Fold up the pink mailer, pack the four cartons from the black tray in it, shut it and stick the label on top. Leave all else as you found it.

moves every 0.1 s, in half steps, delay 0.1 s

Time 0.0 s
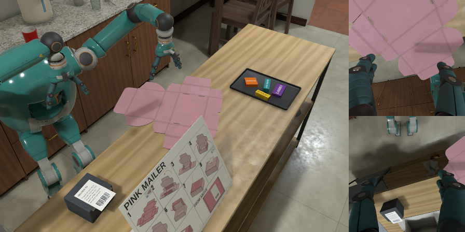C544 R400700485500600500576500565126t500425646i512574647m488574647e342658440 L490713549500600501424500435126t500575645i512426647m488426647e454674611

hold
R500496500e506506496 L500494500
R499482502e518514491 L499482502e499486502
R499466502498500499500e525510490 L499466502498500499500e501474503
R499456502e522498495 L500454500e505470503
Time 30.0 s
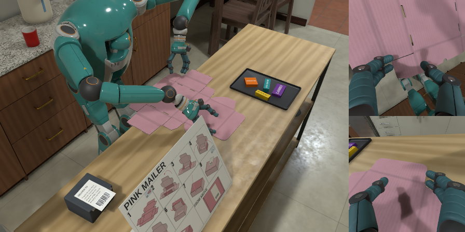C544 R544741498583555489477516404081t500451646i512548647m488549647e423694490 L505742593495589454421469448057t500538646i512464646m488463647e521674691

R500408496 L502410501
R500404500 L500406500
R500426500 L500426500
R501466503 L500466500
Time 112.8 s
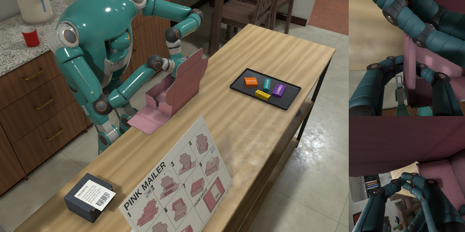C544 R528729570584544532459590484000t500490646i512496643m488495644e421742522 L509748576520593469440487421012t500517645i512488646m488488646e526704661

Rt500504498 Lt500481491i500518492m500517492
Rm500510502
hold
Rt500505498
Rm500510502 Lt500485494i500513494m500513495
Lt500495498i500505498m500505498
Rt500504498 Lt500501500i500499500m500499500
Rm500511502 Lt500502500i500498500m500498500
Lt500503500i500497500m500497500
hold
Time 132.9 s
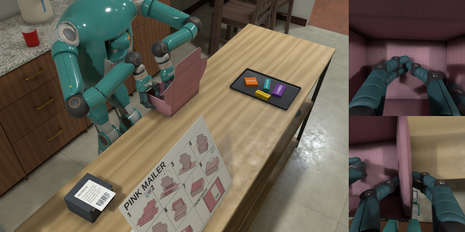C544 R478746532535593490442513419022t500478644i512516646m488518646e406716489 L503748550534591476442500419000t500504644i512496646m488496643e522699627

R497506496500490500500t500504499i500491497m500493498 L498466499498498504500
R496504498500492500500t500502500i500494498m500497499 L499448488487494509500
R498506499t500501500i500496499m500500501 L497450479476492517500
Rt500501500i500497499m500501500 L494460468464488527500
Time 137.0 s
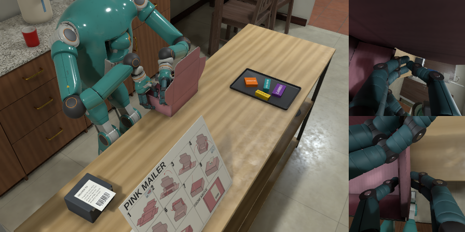C544 R477746531536593492447513416020t500476645i512513646m488513646e403716488 L490730514499544410500410456000t500507644i512498646m488498644e509731634

hold
hold
L502498501500498500500
L500494500t500499500m500497501
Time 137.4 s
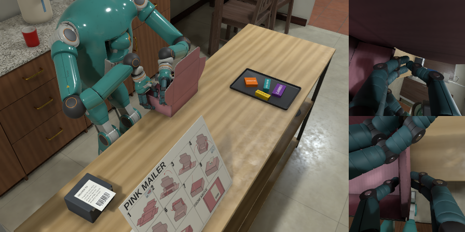C544 R477746531536593492447513416019t500477644i512513646m488513646e403716488 L490730514499544410500410456000t500507644i512497646m488496645e509731634

Rt500519493i500483493 L500492500500498500500
Rt500512496i500487494m500489496 L500494500
Rt500509497i500489495m500491497 Li500501500m500500501
Lt500499500
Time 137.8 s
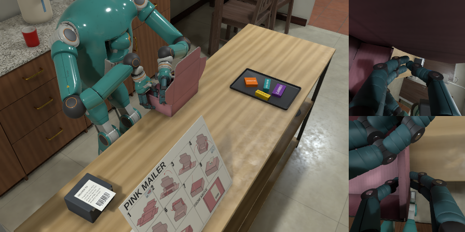C544 R477746530536593492446513417015t500480644i512512645m488512645e403716488 L490728514500544410501410456000t500506644i512497646m488494645e509731633

Lm500501500
Rt500512496i500487495m500490496
Lm500502499
Lt500499499
hold
Lm500501500
Lt500498500
Lm500501500
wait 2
L501498498
hold
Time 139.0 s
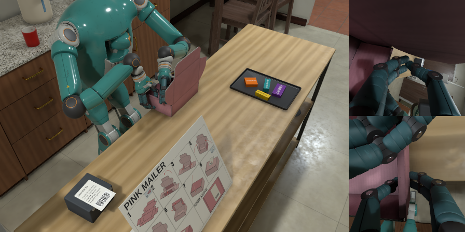C544 R477746531536593492447513417015t500480644i512511646m488512645e403716488 L490728514500544410500410456000t500505645i512497646m488495646e509731633

hold
hold
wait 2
R499502497500498500500
hold
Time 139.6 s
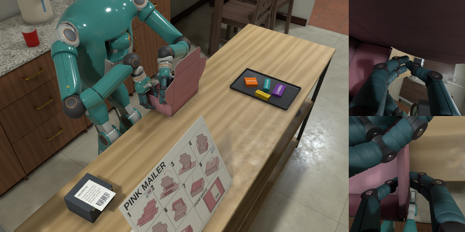C544 R477746530536593492447513417015t500480644i512511646m488512645e403716488 L490728514500544410500410456000t500505645i512497646m488495646e509730633

hold
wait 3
R500500500500498500500
Rt500512497i500487494
hold
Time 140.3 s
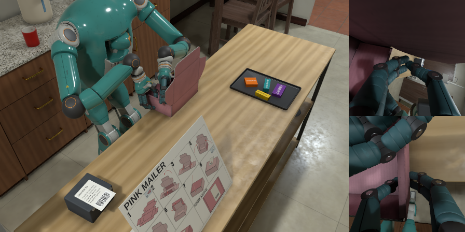C544 R477746530536593492447513416015t500480644i512511646m488512645e402716488 L490728514500544410501410456000t500505645i512497646m488495646e509730633

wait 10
Ri500486493m500491497
hold
hold
R500502500t500514495i500484492m500489495
Rt500512496i500486493m500491496
R499502502
Rt500514495i500484493m500489496
Rt500516494i500483492m500488495
Rt500519493i500481491m500486494
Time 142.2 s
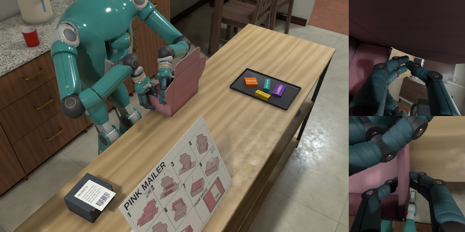C544 R477746530536593493448514416014t500479645i512511645m488511645e402716488 L490728514500544410501410456000t500505645i512497646m488495646e509730633

hold
Rt500519492i500480490m500485493
R500502500t500518493m500486494
hold
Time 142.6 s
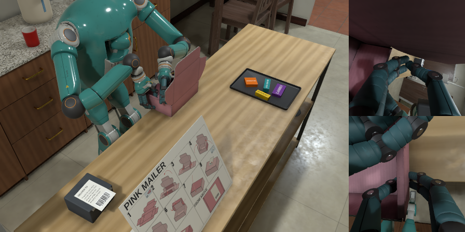C544 R477747530536593493448513416012t500481645i512510645m488510645e402716488 L490728514500544410501410456000t500505645i512497646m488495646e509731633

Rt500510497i500486493m500492497
Rt500508497
Ri500488494
Rt500504499i500494498m500497499
Rt500497502i500504502m500504502
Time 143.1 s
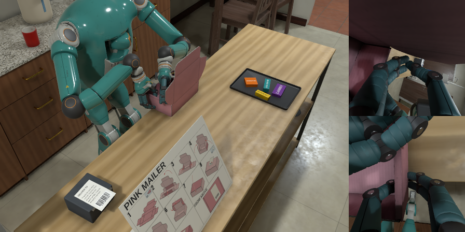C544 R477747530536593492448513416008t500483644i512507645m488508645e402716488 L490728514500544410501410456000t500505645i512497646m488495646e509730633

R501500503t500503500i500499500m500499500
R501502503t500510496i500494497m500494497
Rt500512496i500492497m500492497
Rt500512495i500490496m500491496
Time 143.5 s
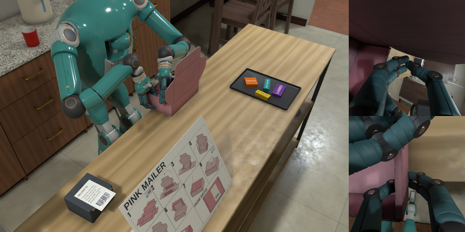C544 R477747531536593492448513416009t500483645i512509645m488509645e402716488 L490728514500544410501410456000t500505645i512497646m488495646e509730633

Rt500513495i500490496
Rt500513494i500489495m500490496
R499500497
hold
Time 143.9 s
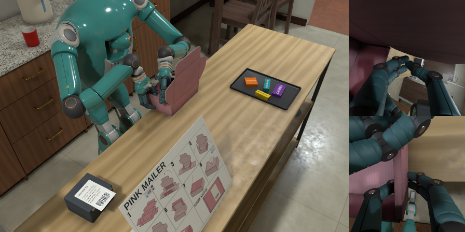C544 R477747531536593492448513416006t500484644i512508645m488508645e402716488 L490728514500544410501410456000t500505645i512497646m488495646e509730633

hold
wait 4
R500498500
R500496500
hold
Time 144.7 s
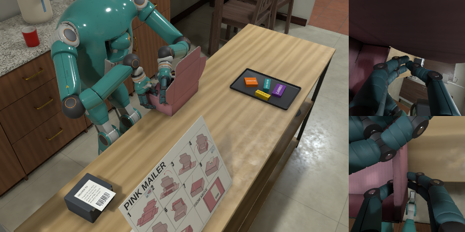C544 R477747530536593492448513416005t500485644i512507645m488507645e402716488 L490728514500544410501410456000t500505645i512497646m488495646e509730633

hold
L502502501
Rt500512495i500490496m500492498 L503510504
L502520505500498500500
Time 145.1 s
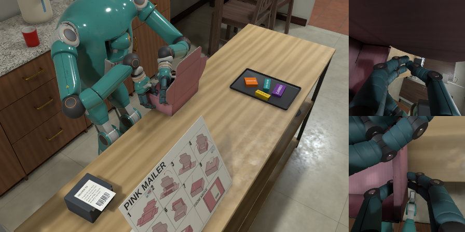C544 R477746530536593492448513416005t500485644i512507645m488507645e402716488 L490728514500544410500410456000t500505645i512497646m488495646e509731633

L504526506e498508513
Rt500514494i500489495m500491496 L505532507
Rt500517492i500487494m500490495 L508538506
Rt500519491i500486493m500488494 L508544506i500499500
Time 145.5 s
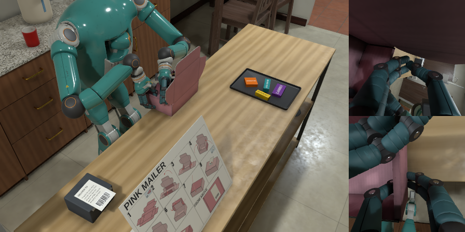C544 R477747530536593492448513416005t500484644i512506645m488507646e402716488 L490730515501543410501410457000t500506645i512498646m488499645e509731635

Rt500520490i500485493m500488494 L507544504t500497499m500494501
Rt500521490m500488495 Lt500497499
L508540502501498498500
Lm500491502
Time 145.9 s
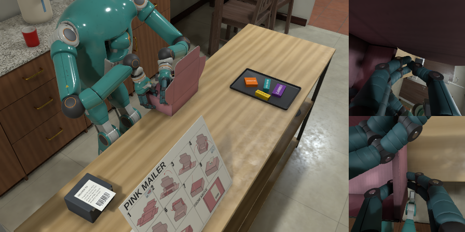C544 R477747530536593492448513416004t500485644i512505645m488506645e402716488 L490731516500543410501410457000t500509646i512501645m488503644e509732635

Lt500497498
Li500495501
hold
Lt500495498i500496501
Rt500516492i500489494m500491496 Lm500490502
Rt500506498i500496499m500497499 Lt500496498
Rt500499500i500501500m500501500
Rt500498500i500502500m500502500
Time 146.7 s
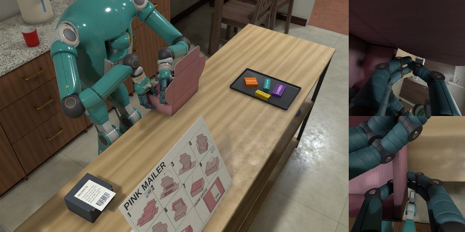C544 R477747530536593492448513416005t500484645i512506645m488507646e402716488 L490731516501544410501410456000t500510645i512502644m488504643e509732635

R502498501t500497500i500503500m500503500 Li500495502
Rt500496500i500503500m500503500 Lm500489503
R503500499t500495500i500510500m500510500 Lt500496499
Rt500498500
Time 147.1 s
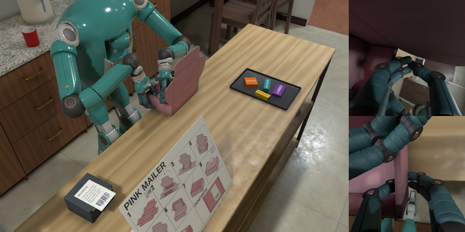C544 R476746531536593492448513416013t500480645i512510646m488511646e402716488 L491731516501544410501410456000t500510645i512502644m488505643e509732635

R503500499i500508501m500507501 L508536502m500488502
Rm500504501 L506522501t500497498
L505506498
L504486497t500497499i500496501
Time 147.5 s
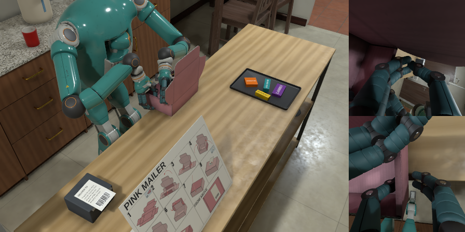C544 R477746531536593492448513416023t500479645i512519646m488519647e402716488 L491731516501545410501410455000t500510645i512500645m488503643e509732635

L502470496
Ri500501500 L497472496i500499500
Lt500492496i500506497m500505498
Lt500484491i500512494m500513495
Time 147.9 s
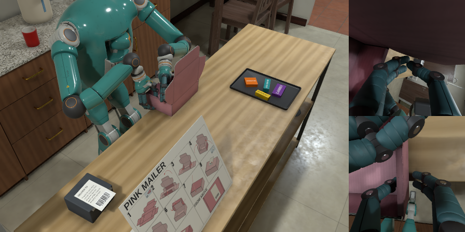C544 R477746531536593492448513416024t500479645i512519646m488520647e403716488 L491726515502544410501410456000t500508644i512498646m488493645e510730633

Lt500484490i500513493m500513494
Lt500492495i500507496m500506497
Lt500499499i500502499m500500501
R500504500 Lt500504502i500498501m500496502
Li500498501
hold
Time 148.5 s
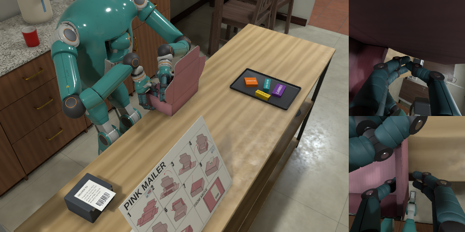C544 R477746531536593492448513416024t500479645i512520646m488520647e402716488 L491726515502543410501410457000t500506643i512499645m488497645e510730633

hold
R499502502t500504500i500495500m500495500 L515482528503500499500m500500501
L528464556505502498500
R500500504t500504500i500495500m500495500 L527464576514508494500t500509502i500491502m500493501
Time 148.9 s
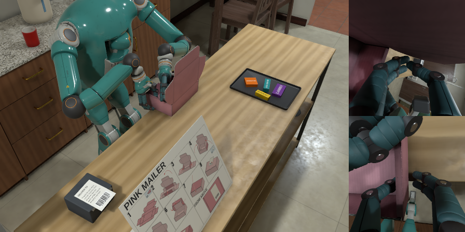C544 R477746531536593492448513416024t500479645i512520646m488520647e402716488 L491726516501544410501410456000t500507644i512498645m488494646e511729635

Rt500504500i500495500m500495500 L521476584526512488500t500525503i500477503m500478502e553430551
R499502502t500504500i500495500m500495500 L514480588535514484500t500532501i500473501m500471500
R500502500t500504500i500495500m500495500 L513484591540518482500t500526500i500473500m500476500
R513502491t500504500i500495500m500495500 L512486593540518482500t500513499i500482499m500485499
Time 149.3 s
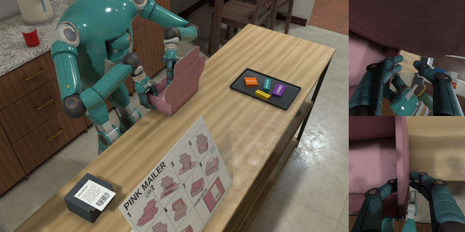C544 R477746531536593492448513416011t500485645i512513647m488513647e403716488 L497718536500559419490420441033t500528647i512480648m488477648e522715646

R527500482t500499500i500495500m500499500 L511486595541518480500
R537500476t500504498i500497498m500495498 L512488593543518481500
R540500473t500513494i500492496m500489495 L512488593542518483500t500499500
R538500472t500522489i500487493m500483492 L512486593542518483500
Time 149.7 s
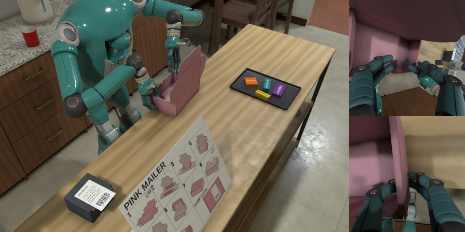C544 R482746528536593492448513416007t500485645i512509647m488511647e404715488 L499715557500581441471444423062t500541646i512462647m488462647e528699653

R538500474t500522488i500487493m500482491 L512486593543518481500
R539500475t500521489i500486493m500482491 L510488592543518481500
R538500474t500516492i500489495m500486494 L510488592541518480500e503438521
R528500480t500506498i500496499m500495498 L511488586538518481500t500499500e499426529
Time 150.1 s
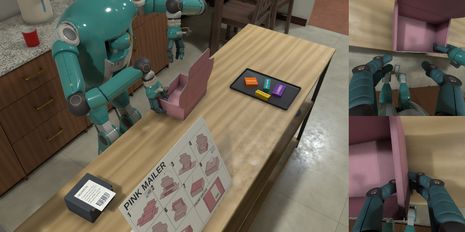C544 R489746523536593492448513416004t500488644i512508645m488510646e408713489 L502713576505593464456470415061t500540646i512462647m488462647e530686659

R518498487t500499500i500501500m500501500 L509490576534514486500e494428526
R508500493t500498500i500502500m500502500 L505494545521508493500e495456515
R503502499t500497500i500503500m500503500
Rt500496500i500504500m500504500
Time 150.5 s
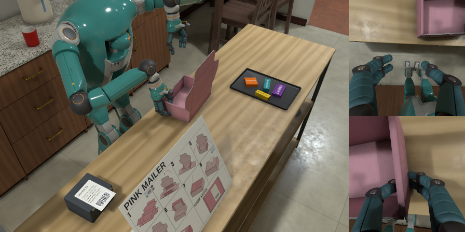C544 R495746519536593492448513416007t500486645i512509646m488511647e410712489 L504710594514598489444498417061t500540646i512462647m488462647e529672664

Rt500493500i500509500m500508500
Rt500495500i500508501
R498494499t500498500i500506501
R497470501t500499501i500504501m500503500 L500500500
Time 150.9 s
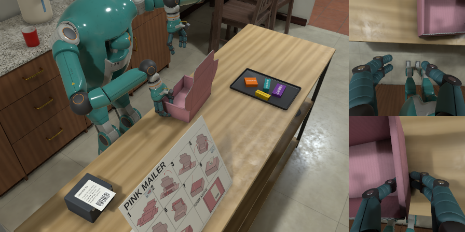C544 R495746519536593492448513416021t500479645i512517646m488518647e410712489 L504711594514598490444500417061t500540646i512462647m488462647e529672664

R496442504t500499500
R493426505t500499500i500502500
R490424506t500496500i500504500m500504500
R476432508500500504500t500488500i500512500m500512500e507448486
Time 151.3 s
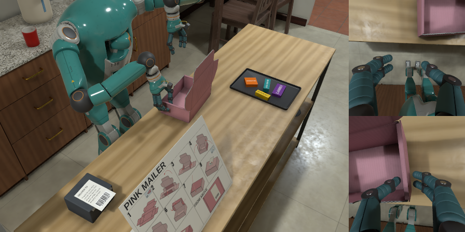C544 R494735520536593492448513416025t500478645i512520647m488521647e412707488 L504710595514598490444500417061t500540646i512462647m488462647e529672664

R459440511500500509500t500484500i500517500m500516500e495430479
R438450516499502511500t500487500e479416474
R421456519499502515500e468408475
R414464520500504518500e467418481
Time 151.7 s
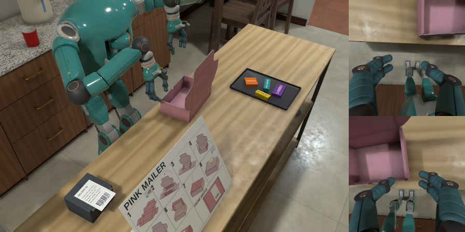C544 R485722523532594491447510416054t500464645i512535647m488535647e411692484 L504710594514598490444500417061t500540646i512462647m488462647e529672664

R414460520500504518500e466422488
R413464522500502518500m500501500e464426491
R419464520501502516500e466432496
R449480513501502512500
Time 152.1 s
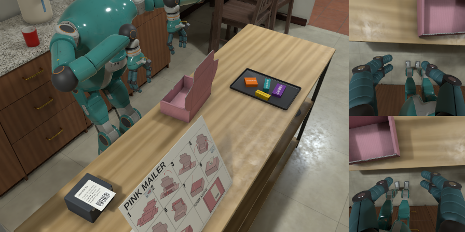C544 R465713527519598490445502417059t500461645i512538647m488537647e403674480 L504710594514598490444500417061t500540646i512462647m488462647e529672664

hold
R500500500
hold
hold
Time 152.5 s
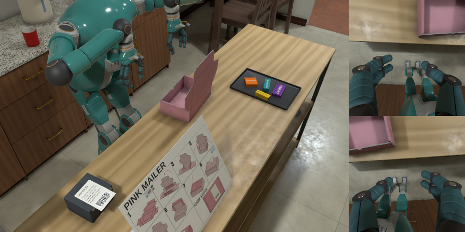C544 R459711528514598490444500417060t500461646i512538647m488538647e400670480 L504711594514598490444500417061t500540646i512462647m488462647e529673664

hold
hold
R502498501 L500498500
hold
hold
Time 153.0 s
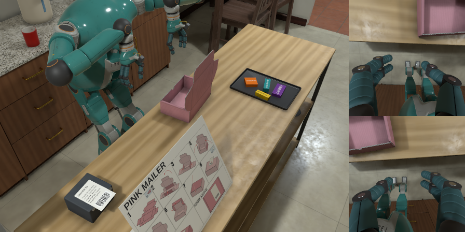C544 R459710528514598490444500417060t500461646i512538647m488538647e401670480 L504710595514598490444500417061t500540646i512462647m488462647e529672664

hold
B500501498
B502505491
B504511480
B505516470
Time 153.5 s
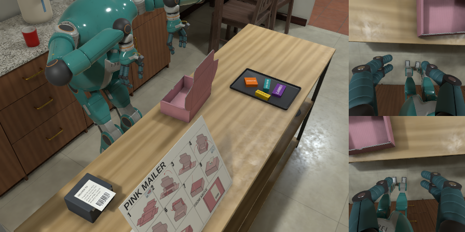C544 R458710528514598490443500418060t500461646i512538647m488538647e400670481 L504710594514598490443500418061t500540646i512462647m488462647e530672663

B507521462
B508526454
B510529447
B511531442
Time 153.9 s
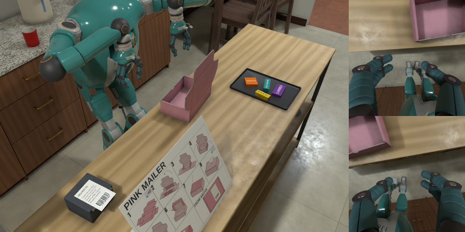C544 R456710528513598488434500425060t500461646i512538647m488538647e392670488 L508710588513598488434500425061t500540646i512462647m488462647e542672654

B512533439
B512534436
B513535436
B512534438
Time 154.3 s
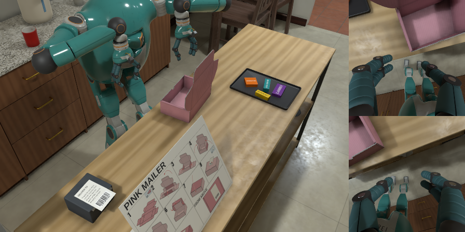C544 R452710528511598486423500437060t500461646i512538647m488538647e381670500 L514710579511598487423500437061t500540646i512462647m488462647e559672635

B511532441
B510529446
B509525452
B508521460
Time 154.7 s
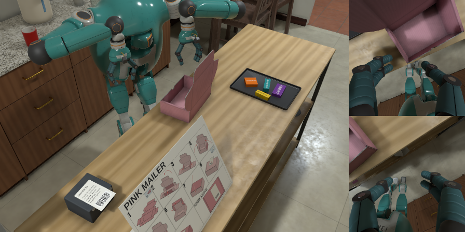C544 R447710529508598484411500454060t500461646i512538647m488538647e373670515 L518710566508598485411500454061t500540646i512462647m488462647e573672615

B506517469
B504512478
B502507488
L497500501
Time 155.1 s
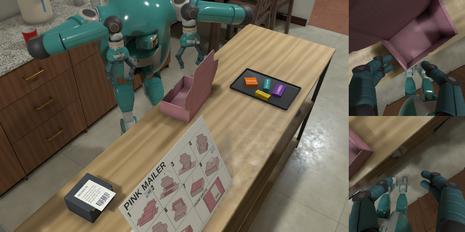C544 R445710530506598484407500463060t500461646i512538647m488538647e369670523 L519710559506599484407500463061t500540646i512462647m488462647e579672602

hold
hold
hold
hold
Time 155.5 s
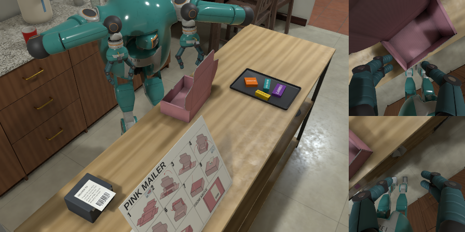C544 R444710530506598484407500464060t500461646i512538647m488538647e369670523 L519710559506598484407500464061t500540646i512462647m488462647e579672601

L526494533506506492500t500507500i500492500m500492500e513470533
L554490567513512484500t500509500i500490500m500490500e525456566
L566494578514514485500e531468585
L571504573513516488500
